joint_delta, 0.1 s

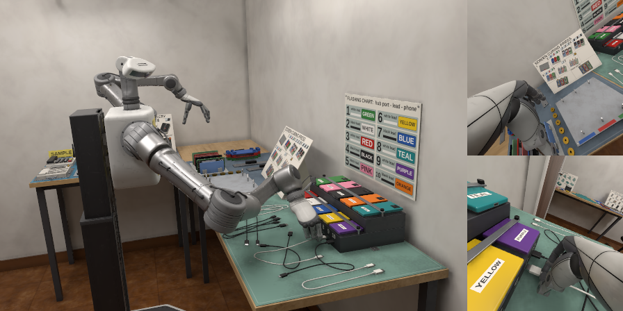R joints 36 55 -50 108 32 -108 146, 621 -412 21, 26 4 -97, -6 -100 -6, 0, tips 18 43 122, 19 59 124, 7 49 68, -11 46 60. L joints 77 139 -73 129 -70 52 -170, 356 448 333, 0 0 -100, -100 0 0, 104, tips 9 10 133, 25 -112 135, 6 -113 135, -11 -113 131. Torso joints 713. Base. Camera 86 -1536 633, 22 95 -24, 97 -24 -5

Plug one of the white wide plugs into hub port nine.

R504497500492500502496500t501508496i501492496m500499501r500499500 B500500500
